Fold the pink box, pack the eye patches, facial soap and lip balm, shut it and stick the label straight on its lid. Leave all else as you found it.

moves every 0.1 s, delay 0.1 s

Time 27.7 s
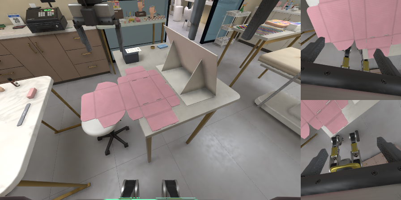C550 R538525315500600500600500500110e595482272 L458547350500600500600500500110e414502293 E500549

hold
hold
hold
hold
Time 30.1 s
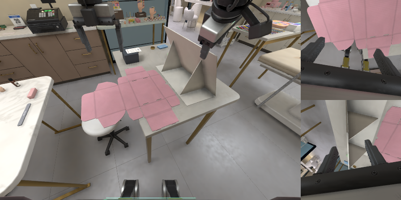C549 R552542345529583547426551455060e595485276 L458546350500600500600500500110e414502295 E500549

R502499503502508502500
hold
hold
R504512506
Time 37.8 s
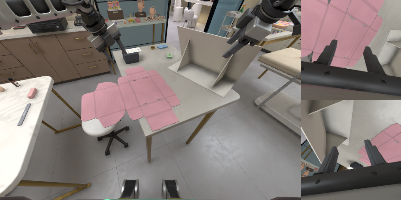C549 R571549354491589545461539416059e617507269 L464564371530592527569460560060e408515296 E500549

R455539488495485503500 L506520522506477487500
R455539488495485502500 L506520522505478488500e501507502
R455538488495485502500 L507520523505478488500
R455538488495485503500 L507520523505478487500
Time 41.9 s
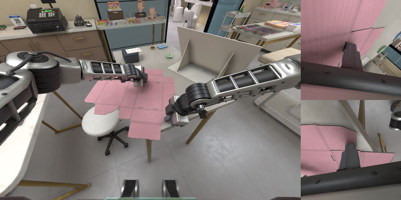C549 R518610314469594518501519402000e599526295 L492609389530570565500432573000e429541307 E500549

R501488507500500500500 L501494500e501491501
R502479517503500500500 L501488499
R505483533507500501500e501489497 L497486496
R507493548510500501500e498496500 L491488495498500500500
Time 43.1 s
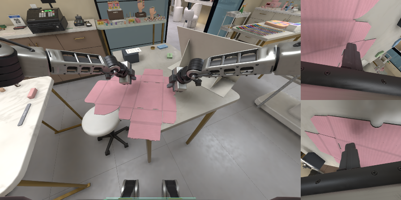C549 R526603368468581549501552415000e593526298 L474603382531576557500440580000e414532302 E500549

R508500555512501500500e482516510 L486507496
R508502550511500500500e481517510 L492511498499500500500
R505513534507500500500e482519508 L497515499
R502522516504500500500e487519505 L500514500
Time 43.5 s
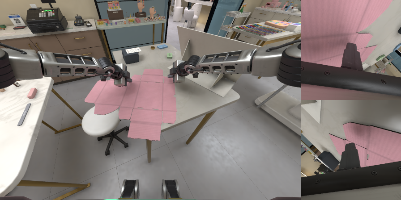C549 R530603390469572562501566424000e586532303 L469606381531577556499442581000e410533300 E500549

R501520505e492514503 L501512500
R502511500500500500500 L501508501
R508507489497500500500 L507507502501500500500
R516507477493500500500 L514506504501500500500
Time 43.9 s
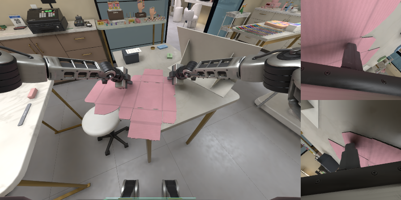C549 R530609393468570564501567426000e582538305 L469610382531577556500441581000e411535301 E500549

R520507471490500500500 L519506504501500500500
R519507469489501500500 L520506504501500500500
R517507468489500499500 L521506503501500500500
R517507467489500499500 L523506502501501499500
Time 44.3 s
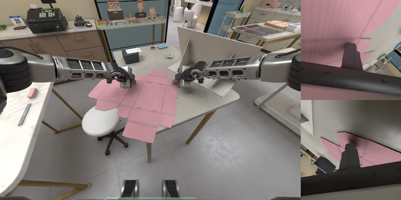C549 R538609382468577555500558419000e591534300 L476609383530575559500438579000e416536303 E500549

R517507466488500500500 L524507501501501499500
R516507466488500500500 L524507500501500499500
R514507465489500499500 L526507499501500500500
R514507465489500499500 L527507499501501500500
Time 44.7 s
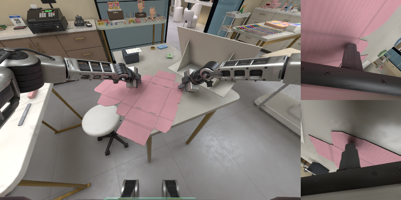C549 R545610369469584544500547412000e600531295 L484609384530573561499436577000e421538305 E500549

R512507465488500500500e514496488 L528507498500501499500
R511507467488499500500e512496489 L527507497500500499500
R508507470490499500500e510496490 L525507497500501499500
R507507475491500500500 L522507496500501499500e515503503
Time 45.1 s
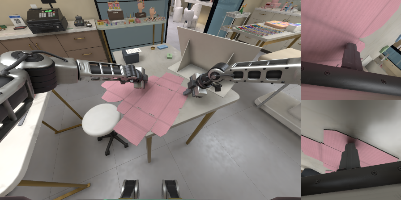C549 R550610356469589532500534406000e607529289 L494609384529572563500434575000e428540306 E500549

R504507483 L515507497e511501502
Le506502501
L505506498
hold
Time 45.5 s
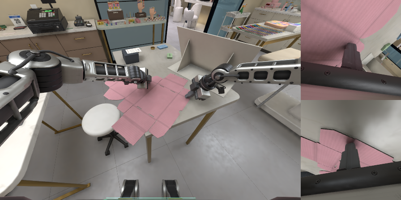C549 R551610351468590528500530405000e609527287 L498610384530571564500433574000e431540307 E500549

R500506494497500499500 L505505498
R500506483494500499500 L512505497
R498506470491499500500 L519505495500501499500
R498507464491500500500 L522506493
R497507464492500500500e509504490 L524507491
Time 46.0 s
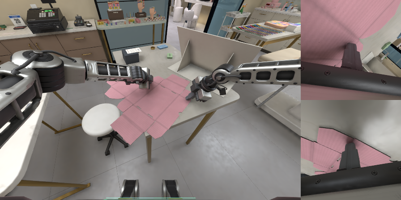C549 R550610346469592524500525403000e611527285 L501609383530570565500432574000e433541307 E500549

R496507465494499500500e511508488 L525507490
R495507465e511506487 L527507489
R495507468 L527507488
R495507470 L525507488
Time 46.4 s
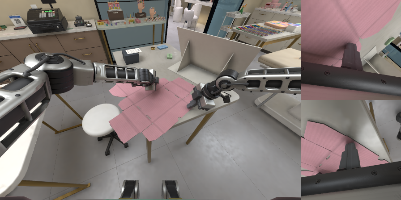C549 R549611332469593518501520402000e615528280 L509610381530570565500432573000e438542308 E500549

R495507473 L524507489498501499500
R495507476 L521507490
R497507484 L515507492
hold
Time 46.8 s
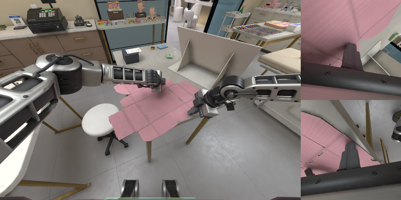C549 R548610323469593518501520402000e618528276 L517609378530570565500432573000e444543308 E500549

hold
hold
R499503498 L503502498
R500498500 L500498499
R502488505500500500500 L498489496498501499500
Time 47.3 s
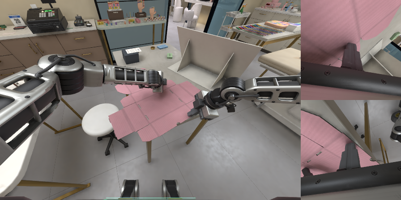C549 R547611321469593517501519402000e618528275 L518610377530570565500432574000e444543308 E500549

R506479512502500500500 L494480491497500500500
R512483526505500500500 L479483484494500500500
R518493541507500500500 L466494477490500500500
R520498548508500500500 L458500475488500500500
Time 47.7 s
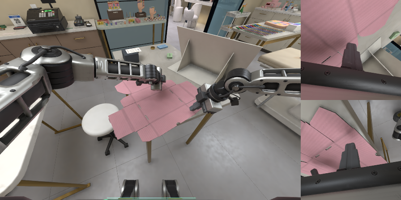C549 R550604328469593521501522402000e619527274 L514603373531573561500436577000e437538308 E500549

R520498549509500500500 L458500474487500500500e459486491
R521498549509500500500e497501505 L458500474488500500500e461486488
R521499549509500500500 L458500474488500500500
R521500548509500500500 L459502475488500500500
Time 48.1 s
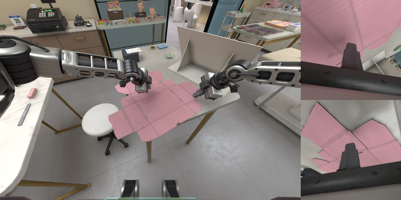C549 R559603349469589532501534406000e617528277 L496603361531583547500451587000e419532304 E500549

R519503543508500500500 L463506477489500500500
R512513528506501500500 L476515484493500500500
R505522513 L489522493496500501500
R502520504501500500500 L497519498
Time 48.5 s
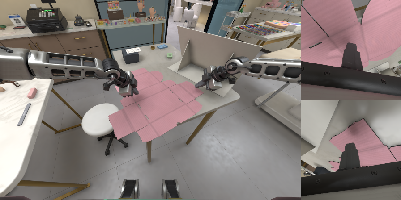C549 R567605367469585542501544410000e613532283 L481605352531588535499464593000e406531298 E500549

R502512499 L500512501500500500500
R504506486497500500500 L502506505502500500500
R507506472492500499500 L504505509502500500500
R509507465489500499500 L506505511503500500500
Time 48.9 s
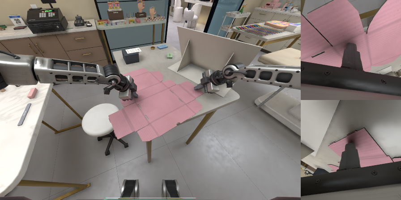C549 R568610367468585542500545411000e613535283 L481610352531589534500464593000e407534299 E500549

R508507464488500500500e511495486 L507505511503500500500
R506507463488500500500e511495486 L507505510503500500500
R505507462488500500500e509497485 L508505509503500500500
R503507462488500500500e507497487 L509505508502499500500
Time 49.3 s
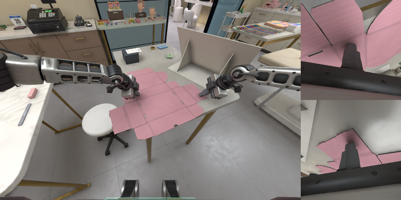C549 R571610353469590531500532405000e618533277 L483610356531587538500460592000e410535300 E500549

R502507463488499500500 L510505508502500500500
R501507467491499500500 L510505507502500500500
R500507473 L509505505502500500500
R499505483497500499500 L506504504
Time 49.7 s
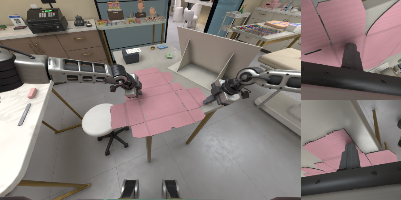C549 R572610339469593519500520402000e622531270 L486610359531586541500457590000e413535302 E500549

R499501492 L504500502
R499484499 L501485501e497489500
R500468502e501495497 L499470499e494481497
R500475501e501493496 L498475499e495484498
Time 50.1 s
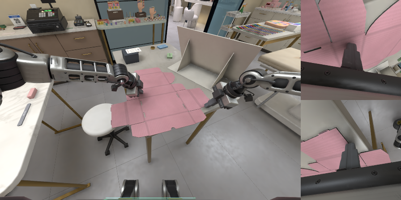C549 R572608335469594517501518402000e623530267 L487608359531586541500457590000e413533301 E500549

R500492500 Le498496499
R500500501 L500500501499500500500
hold
hold
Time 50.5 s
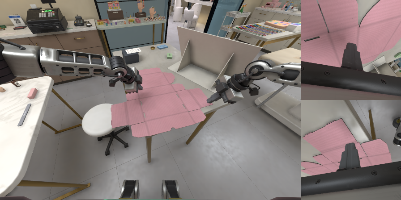C549 R572602335469594517501518402000e623529266 L487602359531586541500457590000e412530301 E500549

R483505505 L488506495498500500500
R469511510 L477513491495500500500
R476517507 L481519494
R491521503 L493520498
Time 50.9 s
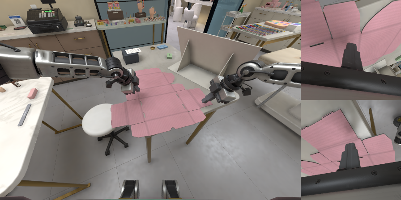C549 R565605337469594516501517402000e620529272 L482604357531587538500460592000e408531299 E500549

R499519501500500501500 L500517499
R499512498 L500511499
R495505490 L497506497499500500500
R491506479 L495506495497500500500
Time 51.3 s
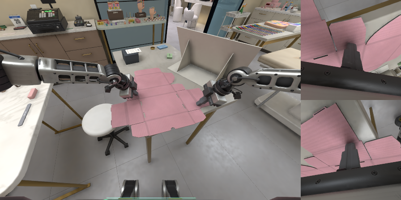C549 R563611338469594517501518402000e618531275 L480611357531587538500460592000e408535299 E500549

R490506474 L494506494
R490506474 L494505493497499501500
R493506482
R497502491 L498501497
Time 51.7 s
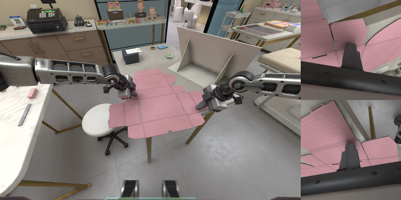C549 R560611331469593518500519402000e621531271 L478611355531588536499462593000e406535298 E500549

R499486497 L499485499
R501470500e503488494 L501470501500500500500e498482497
R501475501 L502475501
R500491500 L500492500
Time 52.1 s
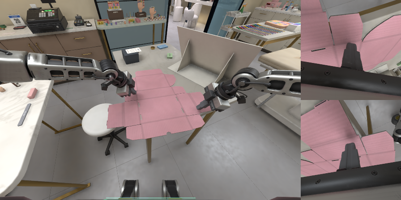C549 R559604329469594517501518402000e622528269 L478604354531588535499463593000e405530297 E500549

L500499501
hold
R499498498501499501540 L500498501499500499540
R489490485505494507540 L501492509494497495540
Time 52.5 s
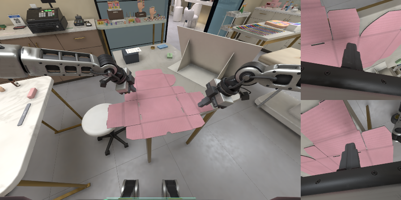C549 R559602329469594516501517402000e622527269 L478601354531588535499463593000e405529297 E500549

R478483471509489514540 L503486518489494491540
R473491463511487518524 L505494523486493488540
R471505461512485519500 L505507526484492486530
R470514462512485520500 L504517526484492486500
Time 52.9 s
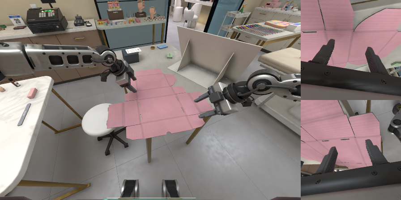C549 R551597318450584521510530405064e627531257 L479598362540588525489478597080e408531299 E500549

R473516465511486518500 L503518523487493487500
R485511478506492511500 L502511514492495492500
R496504493502497504500 L500504505
R499500499
